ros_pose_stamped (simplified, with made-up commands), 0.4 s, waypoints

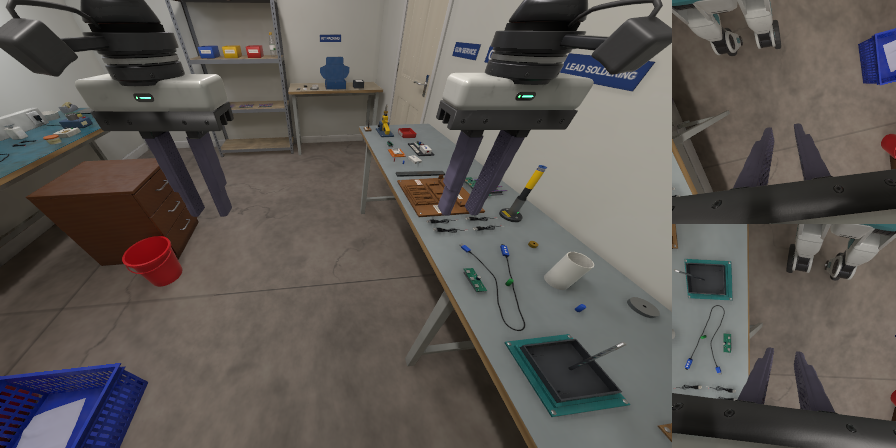R 431 -189 356, -1 0 -100, -1 100 0, 32. L 429 193 355, -1 0 -100, 0 100 0, 32. Base. Head 0 41. Camera 155 0 560, 75 0 -66, 0 -100 0
right_pose: {position: {x: 0.4312, y: -0.1886, z: 0.3561}, orientation: {x: 0.005, y: -1.000, z: -0.001, w: 0.003}}
right_gripper: {position: 0.0317}
left_pose: {position: {x: 0.4294, y: 0.1927, z: 0.3551}, orientation: {x: 0.002, y: -1.000, z: -0.001, w: 0.003}}
left_gripper: {position: 0.0317}
base: {forward: 0.0000, left: 0.0000, turn_left: 0.000}
head: {pan: 0.001, tilt: 0.721}

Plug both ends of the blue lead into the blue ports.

right_pose: {position: {x: 0.4294, y: -0.1895, z: 0.3569}, orientation: {x: 0.001, y: -1.000, z: -0.004, w: 0.003}}
left_pose: {position: {x: 0.4287, y: 0.1920, z: 0.3560}, orientation: {x: 0.004, y: -1.000, z: -0.004, w: 0.002}}
base: {forward: 0.0284, left: 0.0011, turn_left: 0.057}
head: {pan: 0.008, tilt: 0.720}
